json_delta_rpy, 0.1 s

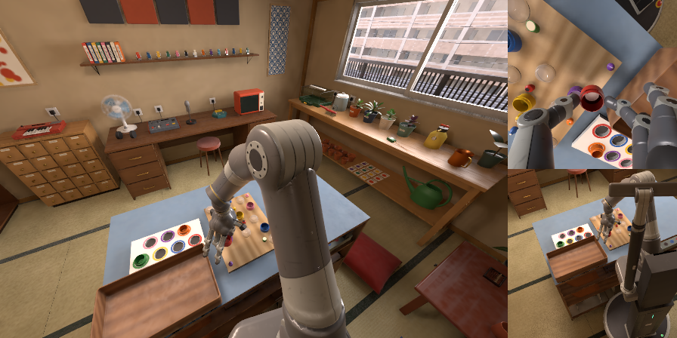R 492 141 119, -2 2 -100, -71 71 3, 42, tips 0 -34 176, 30 97 175, 0 31 178, -30 101 174. Base. Camera 23 135 854, 77 -20 -61, -25 -97 0

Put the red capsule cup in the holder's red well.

{"arm": {"position": {"x": 10.4, "y": 18.9, "z": 1.4}, "rotation": {"roll": -0.2, "pitch": 0.3, "yaw": -4.2}, "grip": 0.18, "ring": {"ring_x": 0.0, "ring_y": -3.5, "ring_z": 1.9}}}
